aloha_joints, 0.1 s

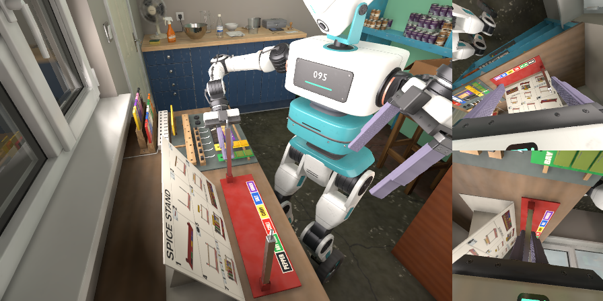R joints 51 69 -60 127 86 -49 -14, 423 -127 130, 29 64 -71, -91 42 0, 15. L joints 89 74 -46 117 110 -103 5, 390 292 345, 31 -29 -91, 70 71 0, 128. Torso joints 352. Base. Camera 826 418 664, -47 -65 -60, -80 60 -3
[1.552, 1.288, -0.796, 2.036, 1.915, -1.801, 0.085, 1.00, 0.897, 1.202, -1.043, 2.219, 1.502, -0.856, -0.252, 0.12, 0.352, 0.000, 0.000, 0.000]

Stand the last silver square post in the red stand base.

[1.552, 1.288, -0.796, 2.037, 1.915, -1.801, 0.085, 1.00, 0.874, 1.199, -1.054, 2.210, 1.482, -0.832, -0.263, 0.00, 0.352, 0.000, 0.000, 0.000]
